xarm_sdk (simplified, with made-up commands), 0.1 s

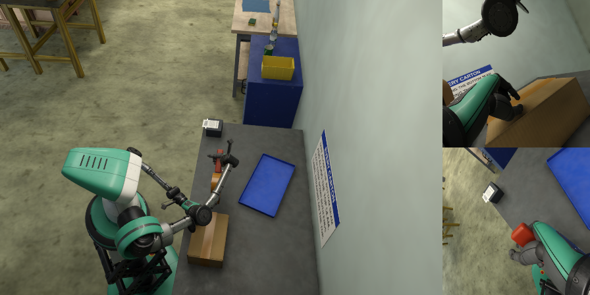R 563 145 1068, -54 75 -37, 71 17 -69, 0, tips 17 38 124, 20 36 75, 5 34 75, -8 28 72, -23 26 71. L 337 -122 916, 12 -72 -68, -35 61 -71, 3, tips 14 -33 124, 16 -58 125, 6 -44 74, -10 -40 66, -21 -39 59. Base. Camera 2 -822 2457, 36 54 -76, 86 -52 3
right.set_servo_cartesian([563.4, 145.0, 1067.9, -118.6, -38.5, 54.6])
right.set_gripper_position(0)
right.move_thumb(17.3, 37.8, 124.1)
right.move_index(20.1, 35.9, 75.1)
right.move_middle(5.3, 33.8, 74.5)
right.move_ring(-8.3, 28.3, 71.9)
right.move_little(-23.3, 26.3, 71.2)
left.set_servo_cartesian([337.0, -122.3, 916.1, -134.1, -10.4, -160.7])
left.set_gripper_position(26)
left.move_thumb(14.1, -33.1, 123.9)
left.move_index(15.9, -58.4, 125.3)
left.move_middle(6.3, -43.6, 74.2)
left.move_ring(-9.7, -40.2, 66.0)
left.move_little(-21.4, -39.3, 59.3)
base.move(0.0, 0.0, 0.0)

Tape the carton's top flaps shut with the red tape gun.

right.set_servo_cartesian([564.6, 144.8, 1098.4, -119.0, -37.4, 54.9])
right.move_thumb(17.9, 59.5, 117.6)
right.move_index(20.2, 34.9, 70.2)
right.move_middle(5.4, 32.9, 69.9)
right.move_ring(-8.5, 28.9, 66.1)
right.move_little(-24.4, 23.2, 61.1)
left.set_servo_cartesian([336.9, -122.6, 913.3, -134.5, -10.4, -160.6])
left.set_gripper_position(92)
left.move_thumb(12.2, -26.3, 125.2)
left.move_index(15.8, -59.5, 125.6)
left.move_middle(6.9, -43.5, 74.0)
left.move_ring(-9.8, -40.9, 65.9)
left.move_little(-21.2, -39.4, 59.3)
